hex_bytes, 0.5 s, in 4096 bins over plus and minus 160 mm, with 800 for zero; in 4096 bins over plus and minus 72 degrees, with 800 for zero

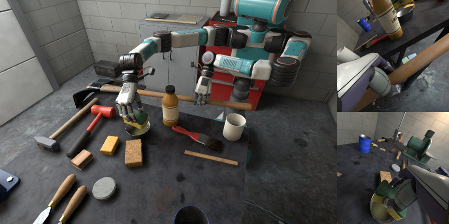R -139 489 543, 21 95 -21, -36 -12 -92, 37, tips 17 15 123, 20 67 123, 4 67 123, -13 67 120, -28 63 108. L 137 593 779, -12 99 11, 25 -7 96, 28, tips 15 -22 122, 20 -66 123, 5 -65 123, -13 -65 119, -28 -65 108. Camera 595, -2 65 76, 100 2 0

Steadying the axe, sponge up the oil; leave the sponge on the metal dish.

7B67BB935800800800C4F800800800800800800800800800800800800800800800800800800800800800ADE7E792F85980374A8277FE7C08117FC7DC8067F77CC7FF
